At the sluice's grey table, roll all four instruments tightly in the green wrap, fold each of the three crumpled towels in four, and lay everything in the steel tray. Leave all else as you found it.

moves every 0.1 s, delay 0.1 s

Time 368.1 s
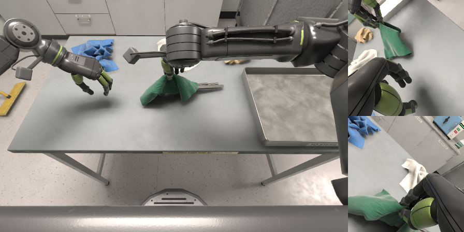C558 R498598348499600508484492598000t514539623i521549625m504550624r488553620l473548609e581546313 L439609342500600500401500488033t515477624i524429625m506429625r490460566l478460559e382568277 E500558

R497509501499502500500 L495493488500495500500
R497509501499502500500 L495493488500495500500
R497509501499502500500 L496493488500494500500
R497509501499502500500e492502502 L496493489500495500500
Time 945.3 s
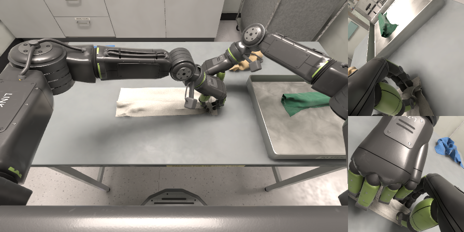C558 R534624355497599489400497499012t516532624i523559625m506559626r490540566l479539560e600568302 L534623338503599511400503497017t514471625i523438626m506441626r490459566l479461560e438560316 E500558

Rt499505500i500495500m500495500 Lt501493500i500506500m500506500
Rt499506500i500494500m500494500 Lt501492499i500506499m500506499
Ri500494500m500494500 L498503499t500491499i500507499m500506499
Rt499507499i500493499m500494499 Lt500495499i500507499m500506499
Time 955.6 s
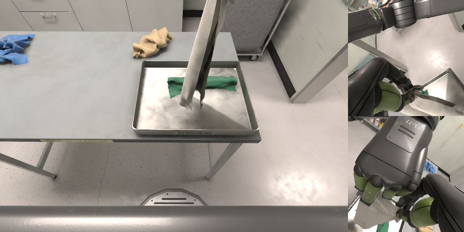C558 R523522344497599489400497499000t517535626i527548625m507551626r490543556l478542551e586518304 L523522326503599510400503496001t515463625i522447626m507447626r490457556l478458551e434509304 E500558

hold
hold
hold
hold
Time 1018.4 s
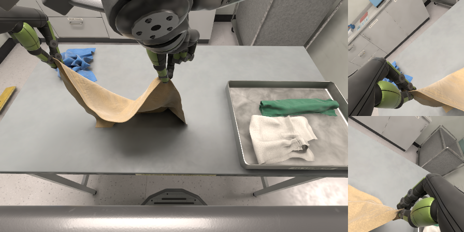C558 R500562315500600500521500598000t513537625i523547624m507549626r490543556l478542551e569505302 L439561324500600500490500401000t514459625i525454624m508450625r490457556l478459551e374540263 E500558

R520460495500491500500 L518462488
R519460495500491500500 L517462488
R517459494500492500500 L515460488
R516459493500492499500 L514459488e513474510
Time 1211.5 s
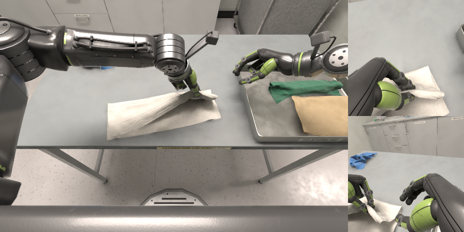C558 R553596345427567485479500598025t515527625i523567626m506567625r490540566l479539560e632556263 L520609342546586479521466408000t515461625i525448626m508449625r490457556l478458551e428549315 E500558

L499496503494502503500
L499496504491503504500
L499496505489503505500
L499495506488504506500
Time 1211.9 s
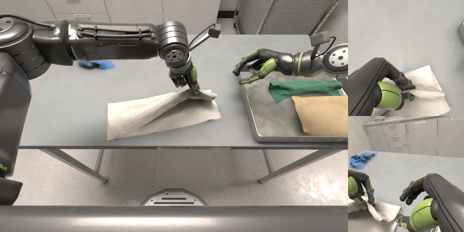C558 R553596345427567485479500598025t515527625i523567626m506567625r490540566l479539560e632556263 L520608343541586468520458412000t515461625i525448626m508448625r490457556l478458551e431549315 E500558

L499494506488504506500
L499495506487504506500
L499495506487504506500
L500496505488504506500
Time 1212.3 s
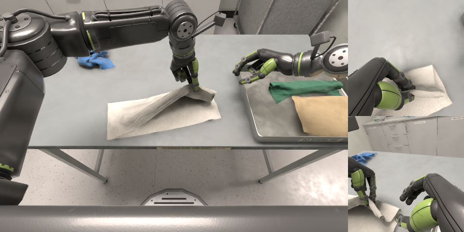C558 R553596344427567485479500598025t515527625i523567626m506567625r490540566l479539560e632556263 L519606345531581449519443420000t515461625i525448626m508448626r490457556l478458551e438548317 E500558

L500496504489504506500
L499496503491503505500m497511494
L499497502494502503500
L499498501496501501500
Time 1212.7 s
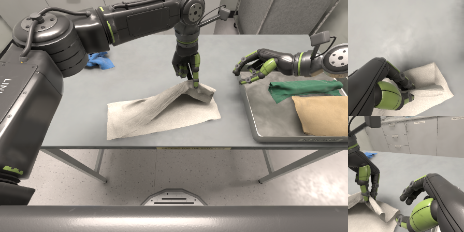C558 R553596344427567485479500598025t515527625i523567626m506567625r490540566l479539560e632556262 L519605347521574436520433429000t515461625i525448626m508448626r490457556l478458551e448548317 E500558

L499498500498501501500
hold
L499499499500500500500
hold
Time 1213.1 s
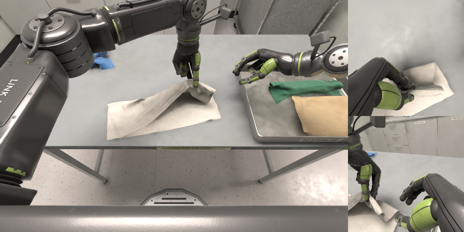C558 R553596344427567485479500598025t515527625i523567626m506567625r490540566l479539560e632556262 L519604347520572434520431431000t514461625i525448626m508448626r490457556l478458551e451549317 E500558

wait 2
R499498498t500493500i500508500m500507500 L497496498502500500500
R499496498501501500500 L496492497503501501500
R499494497502502500500t500494500m500506500 L494484496505502502500
R499492496502503501500 L493478494508504503500e492480499
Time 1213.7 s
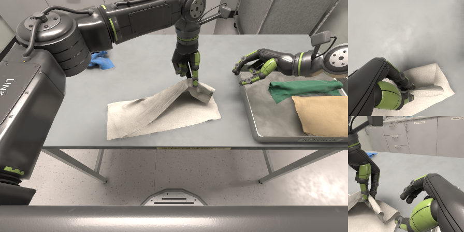C558 R553596344427567485480499598035t515522625i523572626m506572625r490540566l479539560e632556262 L518603347519574435520432429000t514461625i525448626m508448626r490457556l478458551e450548317 E500558

R499491496503503501500 L491473492510505503500
R499490496503503501500 L489470491510505504500
R499490495503503501500 L488469491511505504500
R499489496503504501500 L489468492511506504500
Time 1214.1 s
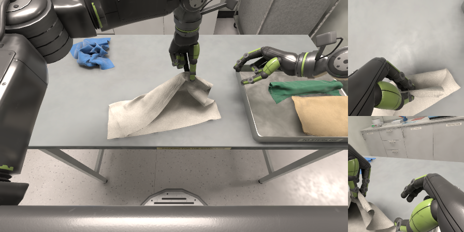C558 R553592343425566491484495599040t515520625i523575626m506574625r490540566l479539560e633555259 L515593344511583445519444419000t514461625i525448626m508448626r490457556l478458551e444538316 E500558

R498489496503504501500 L488467492511506504500
R497488495503503501500 L488467491511505504500e489474492
R496487496502502501500 L487465492512504502500e487472490
R495486496501501501500 L486463493511505501500
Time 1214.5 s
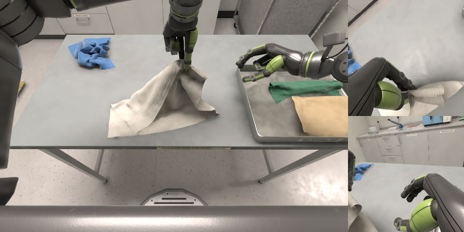C558 R553588342424565498490491599040t515520625i523575626m506574625r490540566l479539560e634553255 L510579342502591460514460410000t514461625i525448626m508448626r490457556l478458551e439527314 E500558

R494485496501501500500 L484460493511505500500
R493484496 L484459493511504500500
R492484497 L484458494511504500500
R492483497 L484459494511504499500
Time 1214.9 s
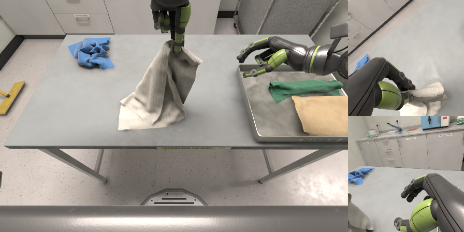C558 R551582341424565501492489599040t515520625i523575626m506574625r490540566l479539560e635552255 L503563340500597476508476403000t514461625i525448626m508448626r490457556l478458551e431517309 E500558

R492484496 L484459493510504499500
R492484496 L484459493510504499500e485481484
R492484496 L486459495509503500500
R492485496 L488460496507502500500
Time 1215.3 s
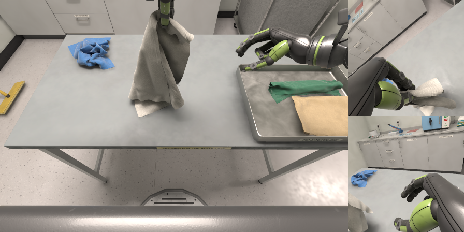C558 R548575340424565501492489599040t515520625i523575626m506574625r490540566l479539560e634551255 L497545338500600492502492400000t514461625i525448626m508448626r490457556l478458551e423509302 E500558

R492487497 L490461497504502500500
R491488497500500501500 L491461498502501500500
R491488496 L492461499
R491487496 L493462498
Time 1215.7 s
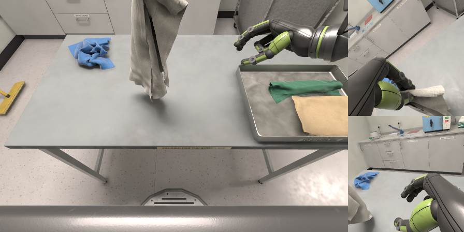C558 R545570339423564501492489599040t515520625i523575626m506574625r490540566l479539560e634550257 L493528338500600499500499400000t514461625i525448626m508448626r490457556l478458551e421504297 E500558

R491488496 L494462498e507485490
R491489496 L494463499e508484489
R492489496 L494468499e507484487
R493491497 L495472499e507484486
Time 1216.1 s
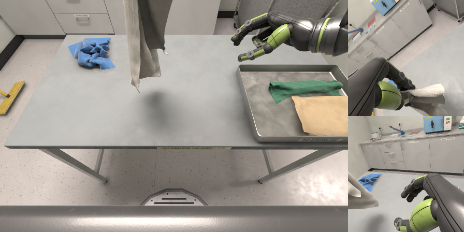C558 R542565338423564501492489599040t515520625i523575626m506574625r490540566l479539560e634550259 L490512338500600499500499400000t514461625i525448626m508448626r490457556l478458551e424497293 E500558

R494493498 L497479498e506489490
R496495498 L497487499501500500500e504494495
L498494500
hold
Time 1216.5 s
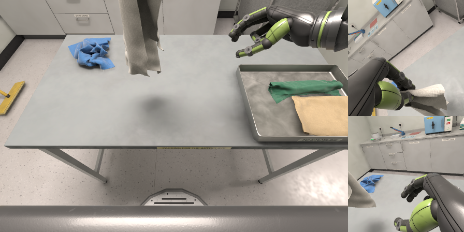C558 R540562337423564501492489599040t515520625i523575626m506574625r490540566l479539560e633549261 L489503338500600500500500400000t514461625i525448626m508448626r490457556l478458551e427492289 E500558

hold
hold
R499499499 L498499498
hold
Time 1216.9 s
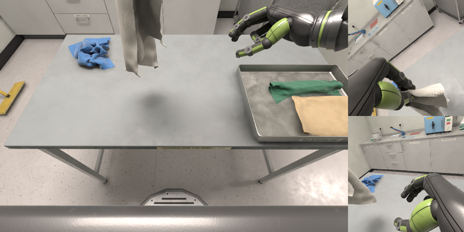C558 R540562337423564501492489599040t515520625i523575626m506574625r490540566l479539560e633549260 L489502338500600500500500400000t514461625i525448626m508448626r490457556l478458551e427492289 E500558

E500492
E500471
E500448
E500437
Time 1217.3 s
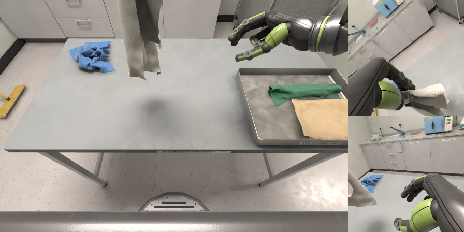C556 R540563337423564501492489599040t515520625i523575626m506574625r490540566l479539560e633550260 L489503337500600500500500400000t514461625i525448626m508448626r490457556l478458551e427492288 E500556

E500448
hold
hold
hold
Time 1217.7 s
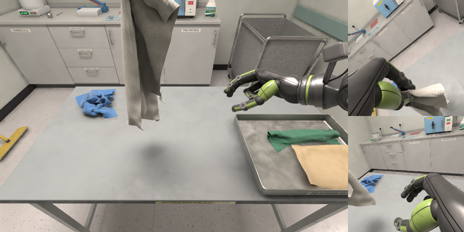C543 R540567334423564501492489599040t515520625i523575626m506574625r490540566l479539560e633554257 L489507334500600500500500400000t514461625i525448626m508448626r490457556l478458551e427497285 E500543

hold
hold
hold
hold
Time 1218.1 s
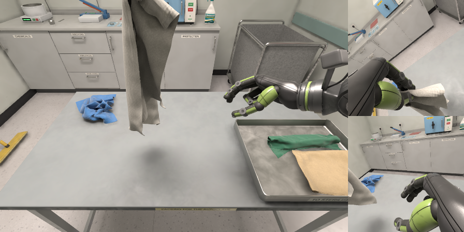C542 R540568334423564501492489599040t515520625i523575626m506574625r490540566l479539560e633554257 L489507334500600500500500400000t514461625i525448626m508448626r490457556l478458551e427497285 E500542

hold
hold
hold
hold
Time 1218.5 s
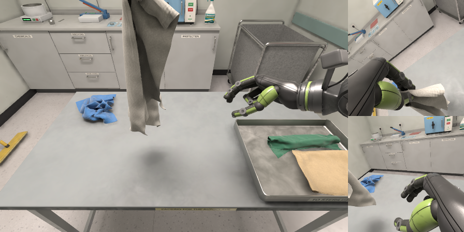C542 R540568334423564501492489599040t515520625i523575626m506574625r490540566l479539560e633554257 L489507334500600500500500400000t514461625i525448626m508448626r490457556l478458551e427497285 E500542

hold
hold
hold
hold
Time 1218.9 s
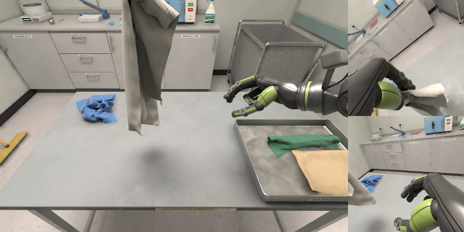C542 R540568334423564501492489599040t515520625i523575626m506574625r490540566l479539560e633554257 L489507334500600500500500400000t514461625i525448626m508448626r490457556l478458551e427497285 E500542

R498499499 L499498499500501500500
L499498499500503500500
R497500499 L498497498500506499500
R496500499 L498496498500509499500
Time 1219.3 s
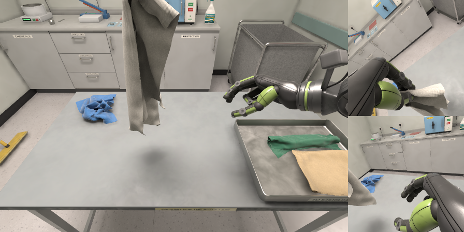C542 R539568334423564501492489599040t515520625i523575626m506574625r490540566l479539560e633554257 L489507334499600500498500400000t514461625i525448626m508448626r490457556l478458551e427497285 E500542

R495500499 L498496499500511500500
R495501499 L498496499500512500500
R496501499 L498495499500513500500
R496501498 L498494499500513500500
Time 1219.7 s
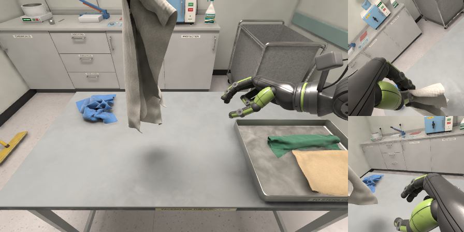C542 R538569334423564501492489599040t515520625i523575626m506574625r490540566l479539560e633554258 L489506334500600500480500402000t514461625i525448626m508448626r490457556l478458551e425499286 E500542

R495501498 L497494498500513500500
R495501499 L497495498501513499500
R495501499 L498495499501513499500
R495501499 L498495499500514500500
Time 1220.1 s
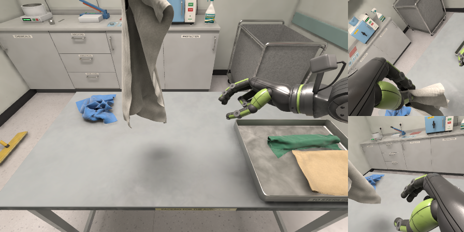C542 R536569334423564501492489599040t515520625i523575626m506574625r490540566l479539560e632555259 L488504334500600500461500408000t514461625i525448626m508448626r490457556l478458551e423501288 E500542

R495501499 L498495499500514500500
R496501499 L498495499500513500500
R496500499 L498495498500513500500
R495500499 L498495498500513500500e501501501
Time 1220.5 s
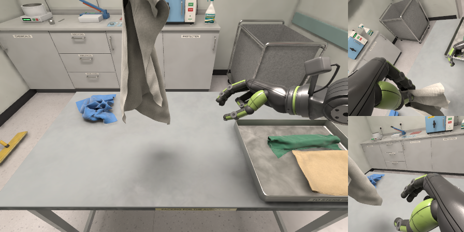C542 R535570334423564501492489599040t515520625i523575626m506574625r490540566l479539560e632555260 L488502334500600500443500418000t514461625i525448626m508448626r490457556l478458551e423503289 E500542

R495501499 L498495498500513500500
R495501499 L498495499500513500500
R495501499e499497504 L498495499500513500500
R495501499 L498495499500513500500
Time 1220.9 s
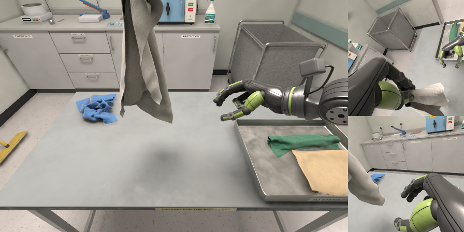C542 R533571334423564501492489599040t515520625i523575626m506574625r490540566l479539560e632555262 L488500334500600500427500431000t514461625i525448626m508448626r490457556l478458551e424504291 E500542

R495501499 L497495499500513499500
R496501499 L497496499500513499500
R495501499 L498495498500513500500
R495501498 L498495498500513500500
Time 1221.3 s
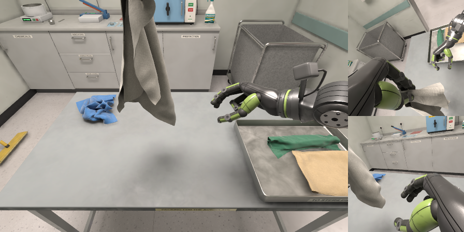C542 R532572334423564501492489599040t515520625i523575626m506574625r490540566l479539560e631555263 L487499334500600500415500447000t514461625i525448626m508448626r490457556l478458551e425505292 E500542

R495501498 L498495498500513500500
R496501499 L498495499500513500500
R496501499 L499495499500513500500
R496501499 L498495499500512500500
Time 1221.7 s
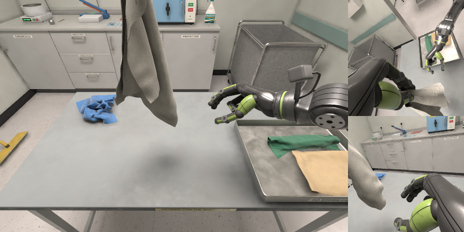C542 R530573334423564501492489599040t515520625i523575626m506574625r490540566l479539560e631556264 L487497334500600500406500465000t514461625i525448626m508448626r490457556l478458551e429505294 E500542

R495501499 L498496498500511500500
R496500499 L498496498501510500500
R497500499 L498497498501507500500
R498499499 L498497498500504500500
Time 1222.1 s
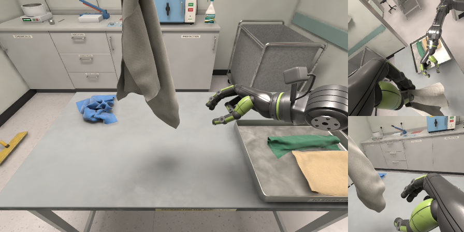C542 R529574334423564501492489599040t515520625i523575626m506574625r490540566l479539560e630556265 L487496334500600500402500480000t514461625i525448626m508449626r490457556l478458551e434504294 E500542

hold
L499499499500501500500
hold
hold
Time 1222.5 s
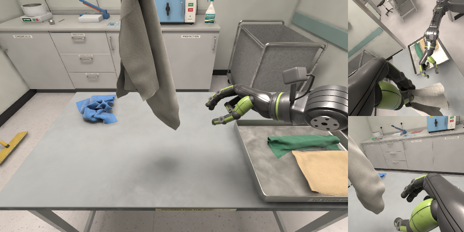C542 R529574334423564501492489599040t515520625i523575626m506574625r490540566l479539560e630556265 L487495334500600500401500483000t514461625i525448626m508449626r490457556l478458551e436504294 E500542

hold
hold
L498499498
hold
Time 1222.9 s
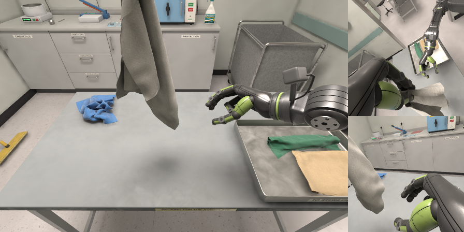C542 R529574334423564501492489599040t515520625i523575626m506574625r490540566l479539560e630556265 L487495334500600500401500483000t514461625i525448626m508449626r490457556l478458551e436504294 E500542

hold
hold
hold
hold
